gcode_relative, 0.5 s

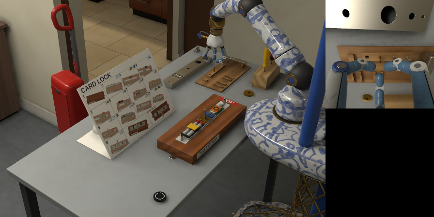R 577 -229 74, -1 1 -100, -47 -88 -1, 19, tips 0 -18 133, 15 9 133, -15 9 133. Base. Camera -455 1498 1151, 51 -65 -56, -79 -62 0

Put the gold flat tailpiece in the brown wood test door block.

G91 G1 X0.0 Y-0.9 Z-12.4 A-0.2 B0.1 C-0.1 S19.3
